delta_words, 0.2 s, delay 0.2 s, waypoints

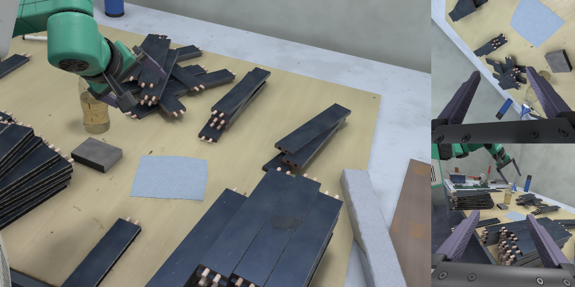R 126 463 281, -54 7 84, 84 -4 55, 80. L -101 456 737, 32 69 65, -70 63 -33, 80. Camera 755, 5 61 79, 100 -8 0

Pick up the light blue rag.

R right 0 tipaway 0 L right 27 down 99 away 29 tipnear 24 ccw 44 tipright 28
